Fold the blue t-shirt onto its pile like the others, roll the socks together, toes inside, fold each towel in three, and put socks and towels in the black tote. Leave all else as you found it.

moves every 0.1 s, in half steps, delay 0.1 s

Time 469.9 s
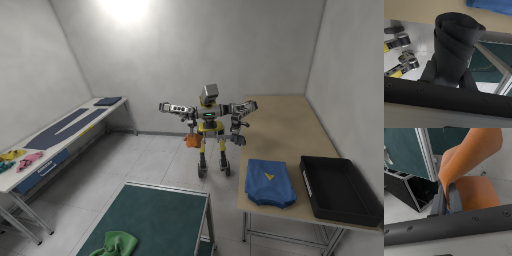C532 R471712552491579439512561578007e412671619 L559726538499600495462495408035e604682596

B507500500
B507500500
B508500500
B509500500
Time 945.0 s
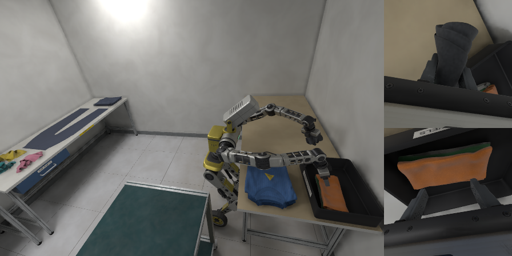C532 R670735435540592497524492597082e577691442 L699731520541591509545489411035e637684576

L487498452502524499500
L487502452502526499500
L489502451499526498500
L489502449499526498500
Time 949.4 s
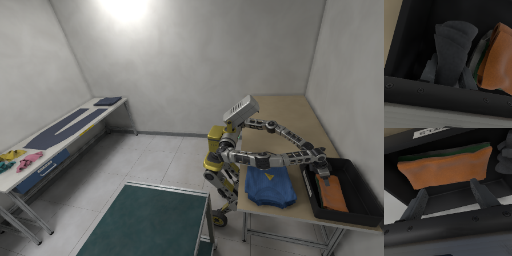C532 R670735435540592497524492597082e577691442 L694765482546588489482497402035e631708550

L501508496
L500506494
L500506494
L500506494
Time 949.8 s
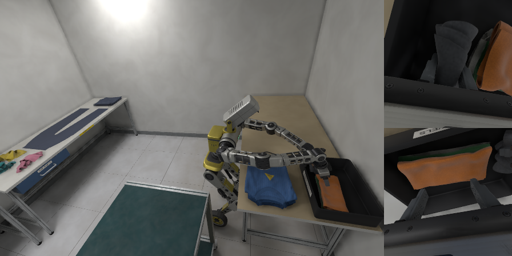C532 R670735435540592497524492597082e577691442 L694766481546588489482497402035e630710548

L500506494499500498500
L498504494
L501504496499500498500
L501504496
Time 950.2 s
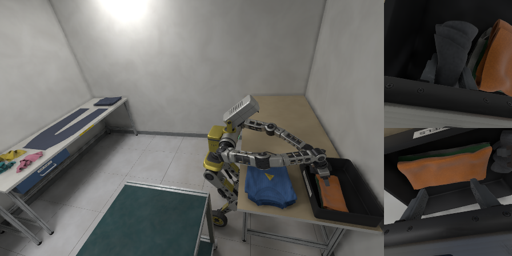C532 R670735435540592497524492597082e577691442 L694767480546588489482497402035e629712546

hold
L499500498
hold
hold
L500500500499500498540
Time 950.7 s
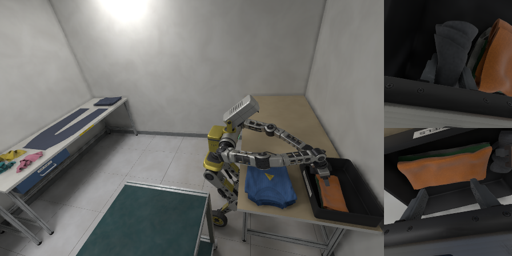C532 R670735435540592497524492597082e577691442 L694768479547588489482497402035e628712545

L501500502499500498540
L501500502500500500527
hold
hold
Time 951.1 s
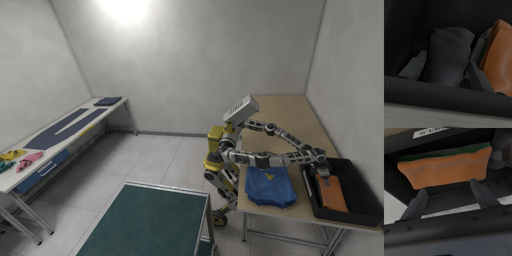C532 R670735435540592497524492597082e577691442 L694768480547587489482497402080e629712546

L500500500
hold
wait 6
L498492501
L498484501
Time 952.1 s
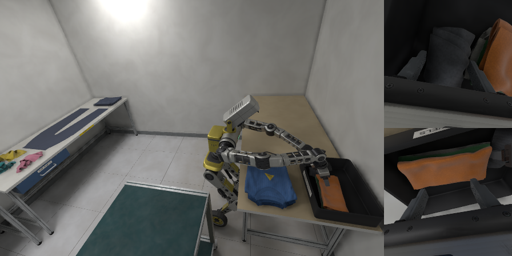C532 R670735435540592497524492597082e577691442 L694768480547587489482497402080e629712546

L499480502
L497482503
L497482503
L496480501
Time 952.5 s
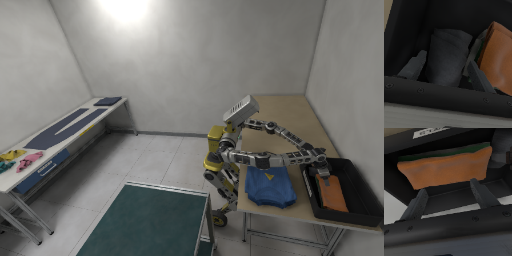C532 R670735435540592497524492597082e577691442 L693764480547587489482497402080e630709547

L496476501498502501500
L496468501
L497464503498502501500
L495466504
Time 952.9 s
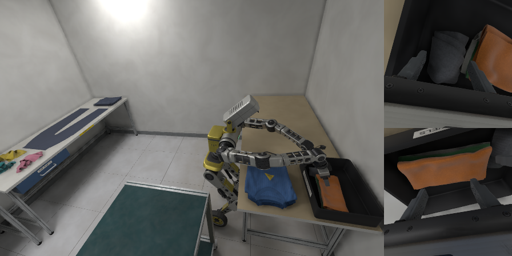C532 R670735435540592497524492597082e577691442 L692758480547587487481496402080e631705550

L495466504500502500500
L497464503500502500500
L497460505498504501500
L495456506496504501500
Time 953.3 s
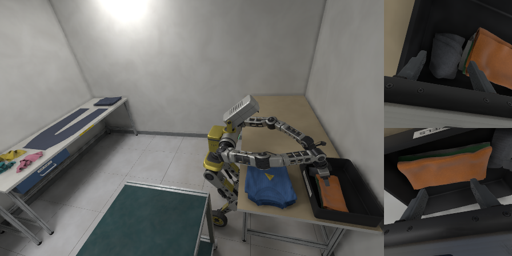C532 R670735435540592497524492597082e577691442 L691750481547587486479496402080e632701552

L494454506496504501500
L494454506498506501500
L495454506498506501500e498468515
L495458506498504501500
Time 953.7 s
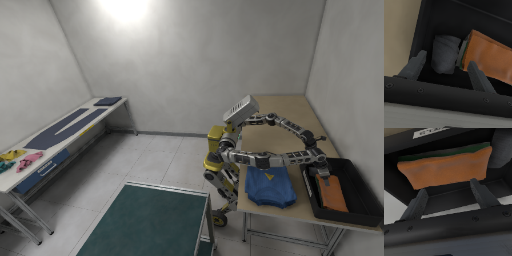C532 R670735435540592497524492597082e577691442 L690740482546587482475493403080e633695556

L497474503
L499492502
hold
hold
R483486507 L484490517498502501500
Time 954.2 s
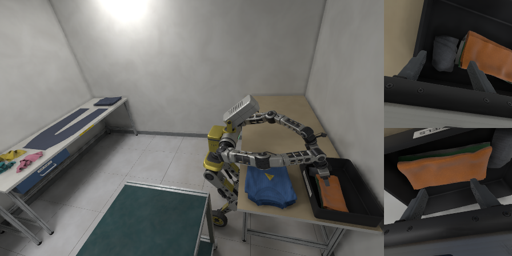C532 R670735435540592497524492597082e577691442 L689736483545587481474493404080e633691558

R465474517499500498500 L469478535497504503500
R455468522497500497500 L463470543497506503500
R456470522 L462474541499506504500
R458472521498502501500 L462476541499506504500
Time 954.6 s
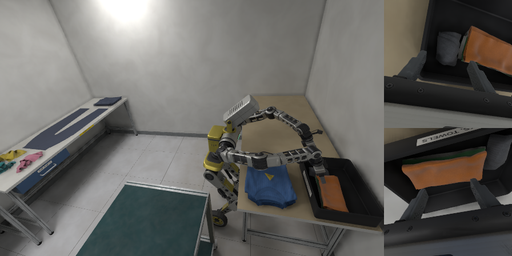C532 R664731438541591496524493597082e570687438 L684732489544587478472491405080e635685568

R459470523498502499500 L462474541497504503500
R458470521 L462472541497504503500
R458470521498500499500 L462476541499506504500
R458474521 L464482547499506504500
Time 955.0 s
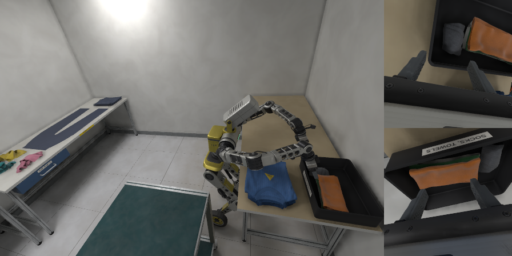C532 R655724443542591494525495597082e561683434 L676726498541588475468488406080e636679581

R458478521498500501500 L463486551499504502500
R458480519498502501500 L465488555499504502500
R458482519 L465488555499506504500
R458482521498500501500e465484496 L465488555497506505500
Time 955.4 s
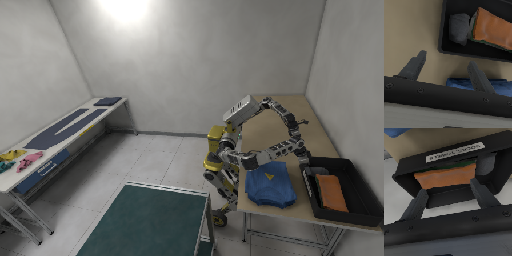C532 R646719447543590492525496597082e554679432 L668723508539588473465487407080e636676595

R458480521498500499500 L464488553497506503500
R458480521 L463490555499504502500
R458482519498502501500 L465490555499504502500
R458482519498502501500 L464488553499506502500e483500560
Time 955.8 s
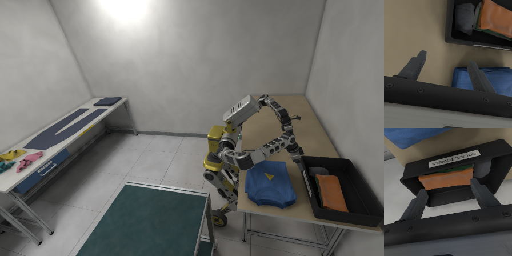C532 R637715451543590491526498597082e547677431 L660720520535588469462484409080e634676609

R458480521498500499500 L465488555499506504500e480502558
R458480521498500499500 L463488555499506504500
R462482518 L465490550499504502500
R476490511498502501500 L480494531
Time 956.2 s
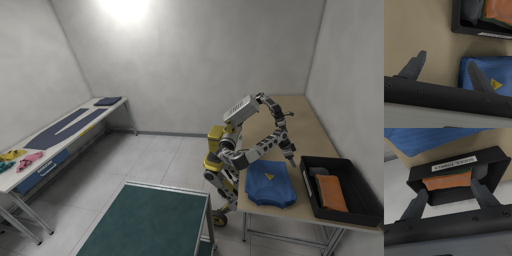C532 R628711456544589489527499596082e540675430 L652718532532589467458482411080e630678622

hold
R500502500
hold
hold
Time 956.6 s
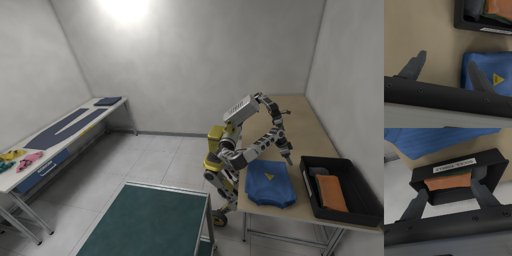C532 R625710457544589487527500596082e538675430 L649717536532589466458481411080e629679626

L500500500
hold
hold
hold
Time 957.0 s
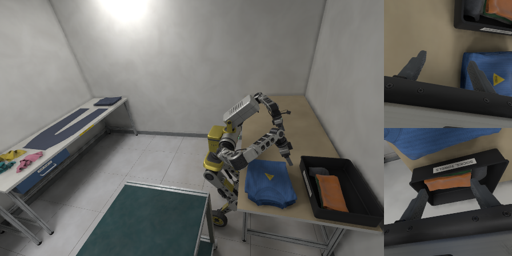C532 R625710457544589487527500596082e538675430 L649717536532589466458481411080e629679626

hold
hold
hold
hold
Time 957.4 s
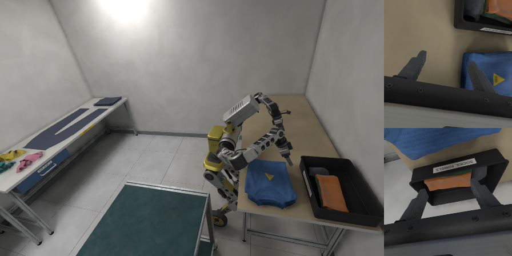C532 R625710457544589487527500596082e538675430 L649717536532589466458481411080e629679626

done
